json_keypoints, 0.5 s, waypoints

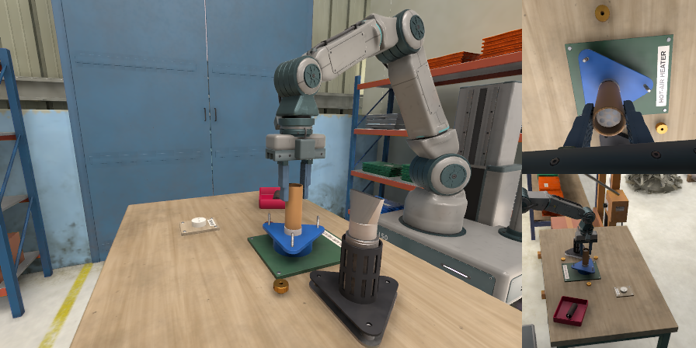R 539 5 129, 0 0 -100, -100 3 0, 35. Camera 797 420 270, -39 -90 -20, -91 40 0
{"arm": {"points": [539.0, 5.0, 248.9, 566.7, 3.9, 129.0, 511.8, 5.8, 128.8]}}

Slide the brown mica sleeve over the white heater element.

{"arm": {"points": [539.3, 5.2, 248.8, 586.8, 3.4, 128.8, 491.9, 6.6, 128.8]}}
